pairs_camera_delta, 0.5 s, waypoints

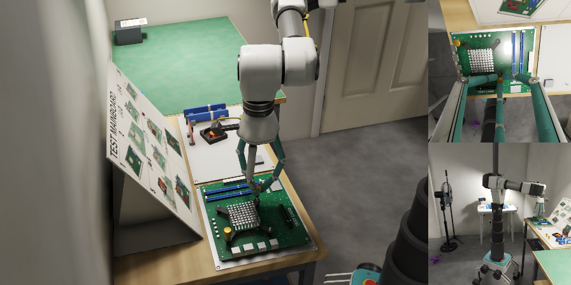R 95 99 880, 5 80 60, 37 -57 73, 10, tips 0 -11 200, 11 6 199, -10 6 199. Camera 681, -6 -80 -60

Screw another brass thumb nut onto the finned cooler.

position x=+1 y=+5 z=+4 grip=-10 thumb thumb_x=+0 thumb_y=+11 thumb_z=-4 index index_x=-15 index_y=-9 index_z=-6 middle middle_x=+17 middle_y=-9 middle_z=-7
